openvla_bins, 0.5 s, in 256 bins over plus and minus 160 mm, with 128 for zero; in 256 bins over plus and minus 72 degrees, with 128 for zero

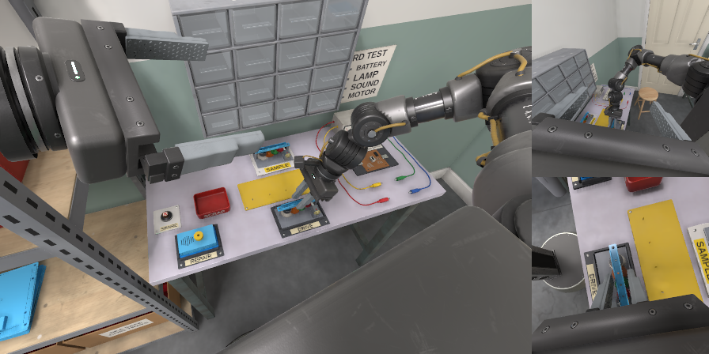R 95 67 724, -45 63 63, -30 -77 56, 26. L -44 -79 235, 79 -24 57, 47 83 -31, 110. Camera 660, 0 -62 -79

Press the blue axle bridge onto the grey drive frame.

133 117 113 128 128 128 139 128 128 128 128 128 128 255
